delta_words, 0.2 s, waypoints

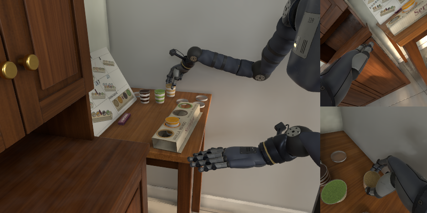R 51 439 1290, -35 93 -10, -27 0 96, 46, tips 15 15 125, 24 75 126, 7 76 125, -10 40 60, -21 40 54. L 175 475 582, -30 95 8, 91 31 -26, 31, tips 55 -104 74, 27 -144 97, 4 -155 100, -18 -145 97, -40 -123 85. Base. Camera 1302, 0 40 92, 100 1 0

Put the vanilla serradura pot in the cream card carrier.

R up 29 near 1 ccw 1 close 15t501518498i499491499m500491498r500501498l500500499 L right 0 cw 1 open 1t500500500i500500500m500500500r499500500l500501501 B500500500
